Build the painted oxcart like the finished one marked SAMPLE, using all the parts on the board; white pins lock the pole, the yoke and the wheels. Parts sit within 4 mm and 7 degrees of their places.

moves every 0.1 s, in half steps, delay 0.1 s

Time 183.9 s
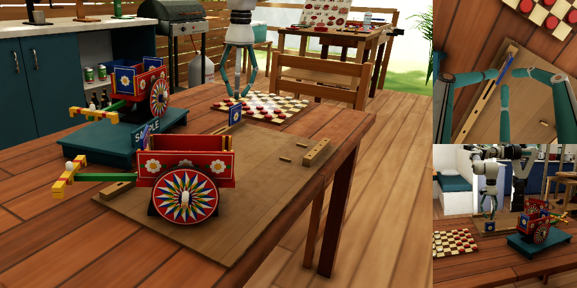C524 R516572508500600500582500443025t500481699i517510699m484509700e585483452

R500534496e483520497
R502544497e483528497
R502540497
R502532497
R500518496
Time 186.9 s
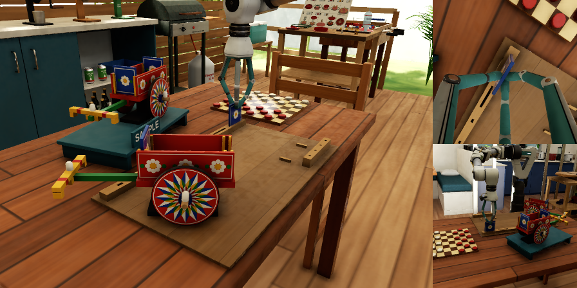C524 R516579508500600500582500443001t500489699i505502699m497502700e584485452

R496442426500490500500
R491438396500484500500
R490436369500476500500
R488434357499470502500
R488434352499466502500
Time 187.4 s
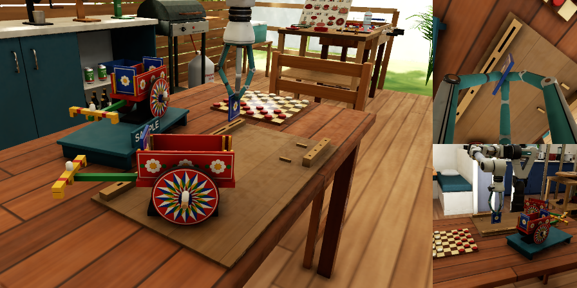C524 R515568491500600501588500452001t500489699i505502699m497502700e593478452

R489436351499464502500e533468498
R487436350498464499500
R489436351498464499500
R487436350498464499500
R489436351499464502500
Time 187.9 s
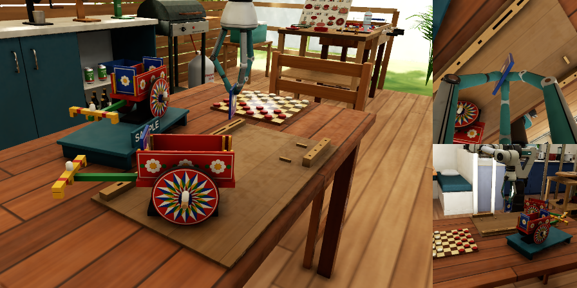C524 R512554457499600501598501478001t500489699i505502699m497502700e600470452

R487436350499464502500
R489436351499468502500e478468494
R487438350498474499500e465464493
R487442350498482499500e458460492
R488452348
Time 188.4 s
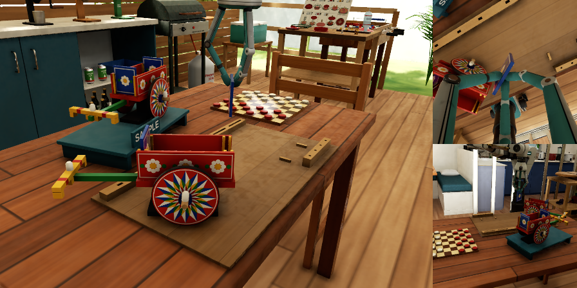C524 R509541427498600501600502499001t500489699i505502699m497502700e595463450

R488464348
R489492362
R492520382
R495538421
R498538455
